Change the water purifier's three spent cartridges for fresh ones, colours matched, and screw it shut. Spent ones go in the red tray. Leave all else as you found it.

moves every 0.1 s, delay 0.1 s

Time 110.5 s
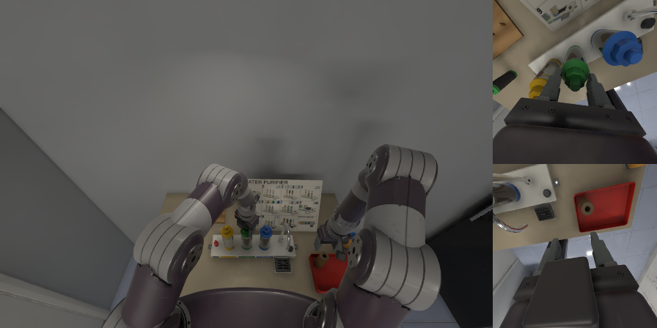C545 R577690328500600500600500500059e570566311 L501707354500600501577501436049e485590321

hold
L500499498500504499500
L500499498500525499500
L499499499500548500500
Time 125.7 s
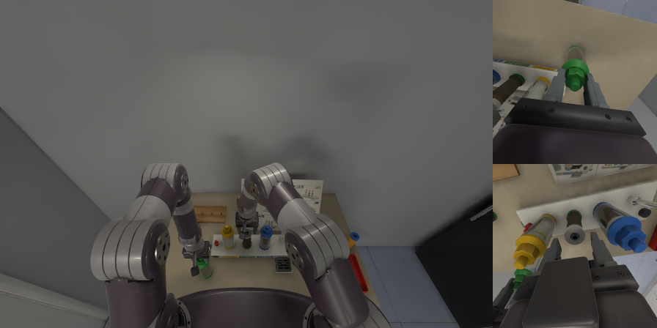C545 R501712353500600500600500500059e516592324 L454715323500600500400500500037e454588322

R501512499
R500505499
R500501499
hold
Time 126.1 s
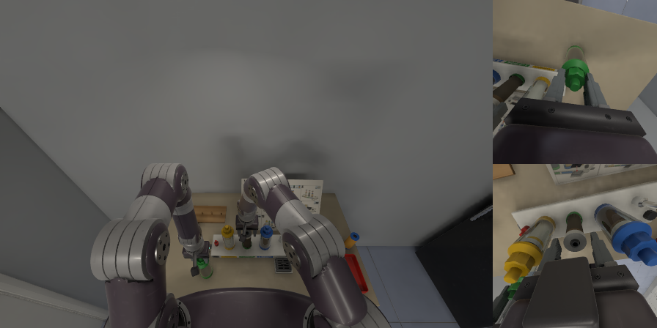C545 R501717353500600500600500500059e516597326 L454715323500600500400500500037e454588322

hold
R501499499500500500460 L501499500500500500516
R501499499500500500460
R501499499500500500460
R501499499500500500490
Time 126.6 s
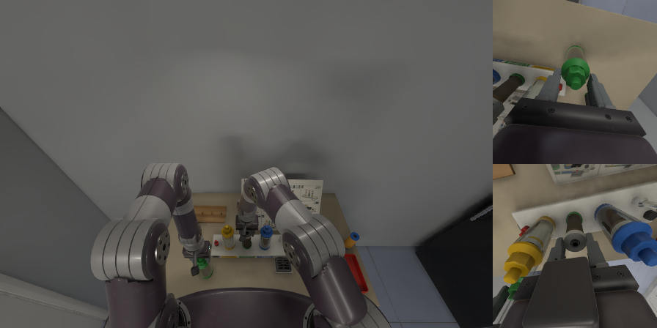C545 R501717353500600500600500500042e516597326 L454715324500600500400500500053e454588322

R501497499500500500490 L500497498
R500489499500500500490 L500489498
R500480498 L501481499
R501475496 L501473500
